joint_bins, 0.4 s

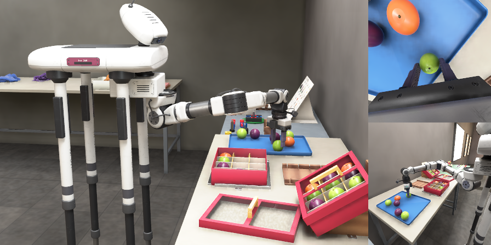R joints 30 105 -94 94 -76 85 20, 753 159 896, 0 0 -100, 69 -73 0, 48. Torso joints 572. Base. Camera 595 -1858 1481, -13 96 -24, 99 14 -1

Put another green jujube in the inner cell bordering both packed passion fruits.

129 137 138 124 138 138 125 107 128 128 128 128
